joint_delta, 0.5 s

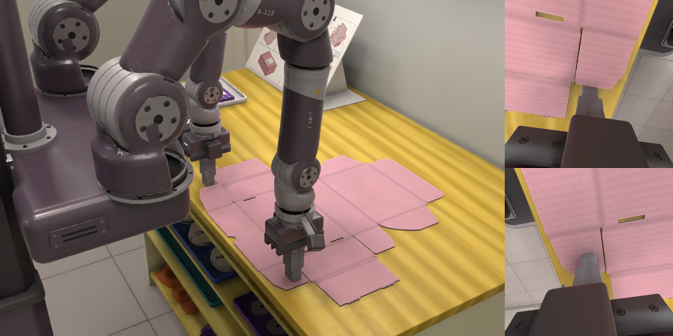R joints -6 37 55 93 2 -5 -88, 325 -162 15, 1 0 -100, 100 2 1, 0. L joints 0 46 35 109 3 -10 -92, 322 191 26, 0 1 -100, -100 -1 0, 0. Torso joints 781. Base. Camera -151 -862 737, 42 75 -51, 87 -49 -1

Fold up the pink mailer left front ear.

R500513503488482497518501 L496477495516472513531501 T499 B500500500
